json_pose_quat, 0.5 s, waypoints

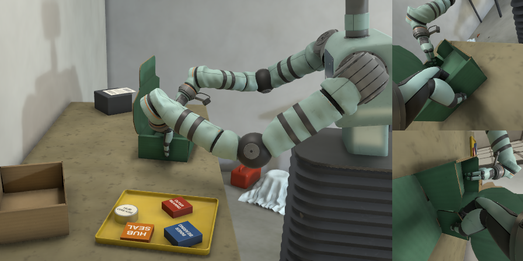R 614 -113 44, 60 -2 -80, 3 100 0, 0, tips 11 32 104, 17 41 105, 4 41 103. L 562 100 26, 1 0 -100, -1 100 0, 3, tips 14 -29 103, 17 -45 104, 4 -45 103. Base. Camera 307 1300 537, 13 -93 -34, -99 -15 4
{"right": {"position": [0.614, -0.113, 0.044], "rotation": [0.314, 0.015, 0.949, -0.005], "gripper": 0.000, "thumb": [0.011, 0.032, 0.104], "index": [0.017, 0.041, 0.105], "middle": [0.004, 0.041, 0.103]}, "left": {"position": [0.562, 0.100, 0.026], "rotation": [0.003, -0.006, 1.000, -0.002], "gripper": 0.003, "thumb": [0.014, -0.029, 0.103], "index": [0.017, -0.045, 0.104], "middle": [0.004, -0.045, 0.103]}, "base": [0.000, 0.000, 0.000]}

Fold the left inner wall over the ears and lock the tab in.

{"right": {"position": [0.614, -0.112, 0.042], "rotation": [0.311, 0.013, 0.950, -0.005], "thumb": [0.013, 0.064, 0.086], "index": [0.014, 0.018, 0.090], "middle": [0.004, 0.031, 0.097]}, "left": {"position": [0.563, 0.099, 0.012], "rotation": [0.000, -0.006, 1.000, -0.001], "gripper": 0.001, "thumb": [0.017, -0.060, 0.087], "index": [0.016, -0.026, 0.094], "middle": [0.004, -0.038, 0.099]}}
